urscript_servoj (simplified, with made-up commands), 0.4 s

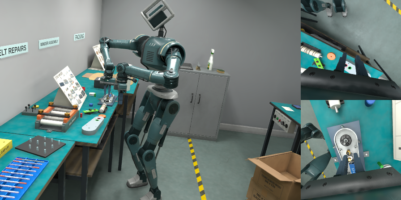R joints 87 44 -120 122 -110 65 22, 337 -165 69, 0 0 -100, 88 -48 0, 19. L joints 59 56 -69 116 -107 93 -138, 398 240 144, 0 0 -100, 23 97 0, 27. Torso joints 456. Base. Camera 991 1621 644, -48 -82 -30, -88 47 12
right: servoj([1.5254, 0.7618, -2.0897, 2.1244, -1.9132, 1.1259, 0.3813])
right: rq_move(211)
left: servoj([1.0350, 0.9850, -1.1963, 2.0245, -1.8664, 1.6210, -2.3998])
left: rq_move(193)
set_torso([0.456])
set_base([0.000, 0.000, 0.0000])

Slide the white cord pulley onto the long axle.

right: servoj([1.6057, 0.9837, -2.1443, 2.0548, -1.8269, 1.0811, -0.1022])
right: rq_move(103)
left: servoj([1.0311, 0.9848, -1.1987, 2.0224, -1.8708, 1.6163, -2.4012])
set_torso([0.458])
